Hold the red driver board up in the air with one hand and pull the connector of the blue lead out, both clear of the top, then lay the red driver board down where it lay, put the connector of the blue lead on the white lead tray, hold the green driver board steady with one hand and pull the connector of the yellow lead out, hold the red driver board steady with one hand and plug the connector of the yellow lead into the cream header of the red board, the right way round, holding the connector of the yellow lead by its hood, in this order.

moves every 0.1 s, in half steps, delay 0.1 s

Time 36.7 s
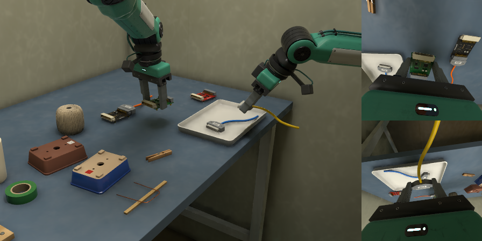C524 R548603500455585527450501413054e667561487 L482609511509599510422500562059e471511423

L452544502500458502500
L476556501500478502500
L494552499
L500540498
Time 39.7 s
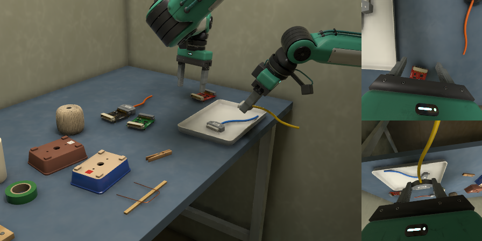C524 R548603500455585527450501413054e667561487 L514612559490599487422500563080e501541476

L553496558493510509500
L535496536497506504500
L514498514
hold
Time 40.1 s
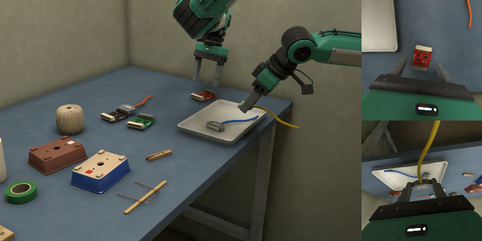C524 R549603500455585527450501413054e667561487 L525612573483597482427500569080e514540493

L502498496
hold
L504500498500500502494
L502514500
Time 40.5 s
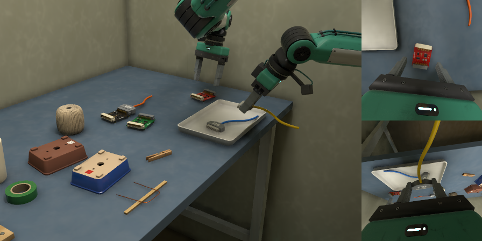C524 R548603500455585527450501413054e667561487 L525612573483597482428500569080e515540493

L502528500
L500544498
L502552498
L502540498
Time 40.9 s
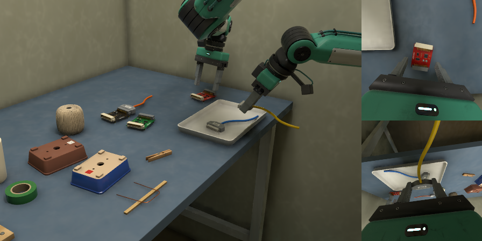C524 R548603500455585527450501413054e667561487 L525620573483597482428500569074e519541495

L502518498
L502506498
hold
hold
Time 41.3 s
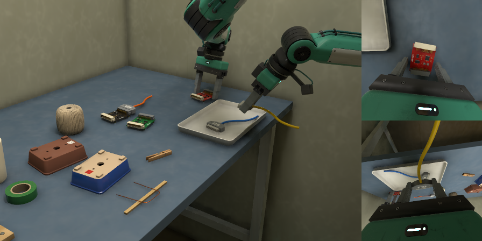C524 R548603500455585527450501413054e667561487 L525624573483597482428500569074e520542495

L502496498
L502496498500500500460
L502496498500500500460
L502498498500500500460
